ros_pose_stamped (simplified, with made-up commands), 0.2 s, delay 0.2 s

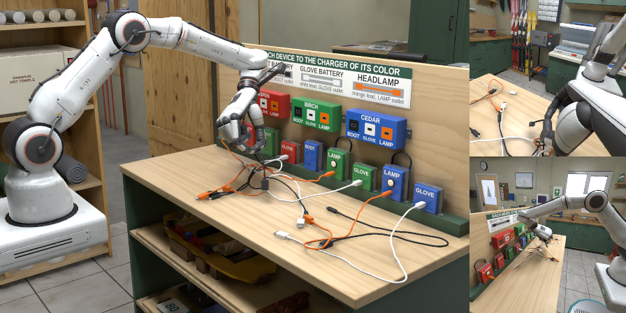R 601 -159 127, 6 -44 -90, -99 -15 1, 0, tips 24 56 155, 27 73 157, 10 64 89, -14 61 79, -31 59 72. Base. Camera -276 -1300 570, 55 78 -30, 81 -58 -2
pose: {position: {x: 0.6014, y: -0.1586, z: 0.1268}, orientation: {x: 0.739, y: -0.634, z: 0.170, w: 0.153}}
gripper: {position: 0.0000}
thumb: {thumb_x: 0.0244, thumb_y: 0.0556, thumb_z: 0.1550}
index: {index_x: 0.0265, index_y: 0.0734, index_z: 0.1574}
middle: {middle_x: 0.0095, middle_y: 0.0639, middle_z: 0.0894}
ring: {ring_x: -0.0144, ring_y: 0.0611, ring_z: 0.0795}
little: {little_x: -0.0314, little_y: 0.0591, little_z: 0.0724}
base: {forward: 0.0000, left: 0.0000, turn_left: 0.000}

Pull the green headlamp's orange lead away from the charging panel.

pose: {position: {x: 0.5828, y: -0.1597, z: 0.1114}, orientation: {x: 0.674, y: -0.702, z: 0.154, w: 0.170}}
thumb: {thumb_x: 0.0254, thumb_y: 0.0626, thumb_z: 0.1519}
index: {index_x: 0.0279, index_y: 0.0665, index_z: 0.1534}
middle: {middle_x: 0.0094, middle_y: 0.0640, middle_z: 0.0899}
ring: {ring_x: -0.0150, ring_y: 0.0607, ring_z: 0.0794}
little: {little_x: -0.0308, little_y: 0.0588, little_z: 0.0733}
